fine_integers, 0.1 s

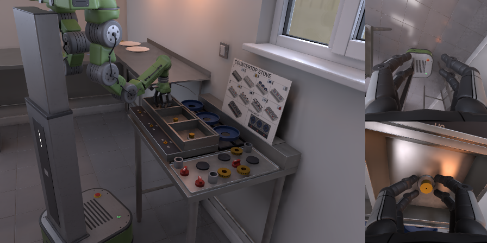R 470 -120 67, -1 1 -100, 10 100 0, 33, tips 18 -24 147, 18 25 146, -18 24 147, -18 -24 146. L 90 454 121, 0 0 -100, 100 6 0, 60, tips 18 38 147, 18 -38 146, -18 -38 146, -18 38 146. Base. Camera -552 -1326 728, 63 64 -43, 73 -69 5
46981,-12041,6729,-1535,-31312,-83,3344,1849,-2443,14664,1842,2501,14638,-1842,2439,14650,-1842,-2422,14647,9031,45372,12058,21554,22848,-23,5957,1842,3776,14678,1842,-3781,14635,-1842,-3780,14635,-1842,3781,14634,0,0,0

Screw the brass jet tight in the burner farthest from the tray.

46990,-12007,6705,6789,-30673,-78,3330,1866,-2417,14631,1842,2511,14660,-1842,2513,14648,-1842,-2500,14657,9027,45390,12053,21553,22847,-23,6003,1842,3756,14697,1842,-3851,14708,-1842,-3851,14708,-1842,3852,14707,-7,1,1
